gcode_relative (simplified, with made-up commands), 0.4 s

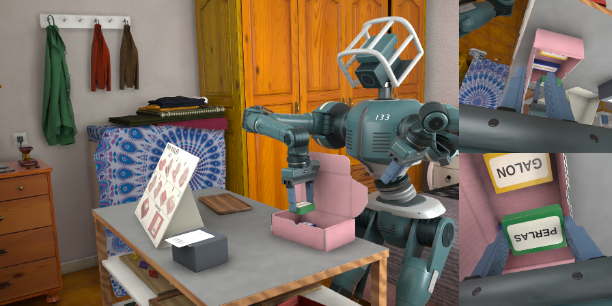R 418 -15 103, 0 7 -100, 100 5 0, 67. L 322 228 211, 3 -57 -82, 100 6 0, 24. Base. Camera 1399 977 503, -58 -80 -16, -81 59 -5

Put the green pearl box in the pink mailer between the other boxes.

T1 G91 G1 X-4.3 Y16.0 Z-3.0 A0.0 B0.0 C0.0 S65.2
